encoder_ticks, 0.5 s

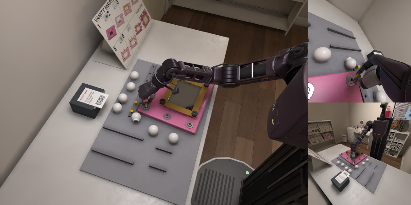R joints 34 16 -28 87 -143 72 168, 566 -57 71, 4 1 -100, 77 64 4, 1, tips 12 30 104, 13 49 105, 6 38 52, -9 35 47, -18 35 43. Torso joints 700. Base. Camera 374 517 943, 15 -55 -82, -95 -32 4
2440,2233,1728,3039,422,2864,3957,1,12,30,104,13,49,105,6,38,52,-9,35,47,-18,35,43,700,0,0,2048

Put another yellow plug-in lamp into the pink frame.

2423,2233,1728,3034,414,2835,3946,0,14,47,98,16,33,99,6,38,52,-9,35,48,-18,35,43,700,0,0,2048
